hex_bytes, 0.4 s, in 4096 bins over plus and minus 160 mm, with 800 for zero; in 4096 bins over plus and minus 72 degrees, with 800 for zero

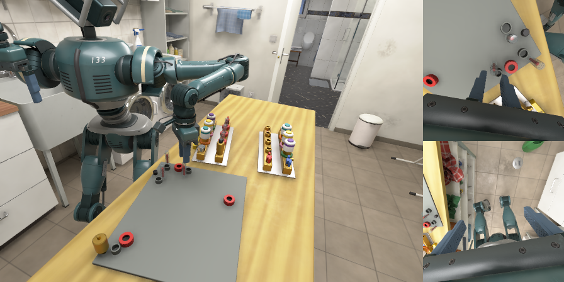R -508 231 551, 0 100 0, -100 0 5, 110. L -65 426 586, -1 100 0, -44 0 90, 26. Base. Camera 1383, 3 52 85, 100 -6 0

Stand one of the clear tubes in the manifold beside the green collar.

80080080080080080000080B808837800800800C25800800800
